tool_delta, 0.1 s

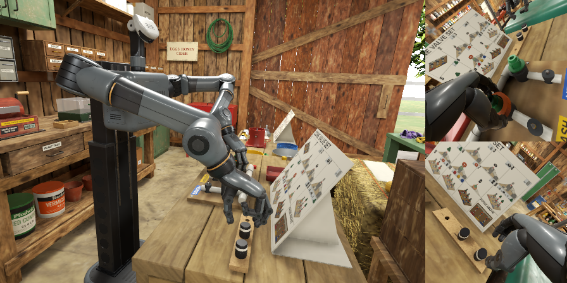R 87 315 515, 0 100 0, 100 0 3, 45, tips 16 16 124, 26 77 125, 6 77 125, -13 40 67. L 99 348 954, -1 100 1, -67 -1 75, 51, tips 18 -15 124, 27 -82 125, 6 -82 124, -13 -40 62. Base. Camera 431, 1 25 97, 100 -4 0

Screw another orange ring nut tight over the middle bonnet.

R500500500500500500499t500500500i500500500m500500500r500500500 L500501501500500534485t500477496i499513499m500512498r500500497 B500500500
